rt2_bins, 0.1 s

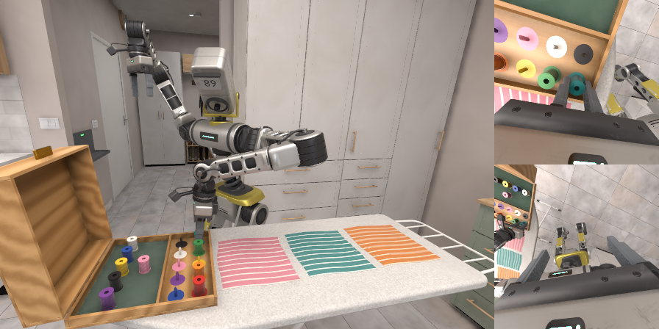R 316 -129 1338, 0 0 -100, 0 -100 0, 110. L 343 232 914, 11 -8 -99, -56 -83 0, 25. Base. Camera 708 748 1310, -72 -64 -26, -67 74 2

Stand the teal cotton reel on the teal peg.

0 128 128 128 128 128 128 0 128 128 128 127 127 128 173 128 128 128
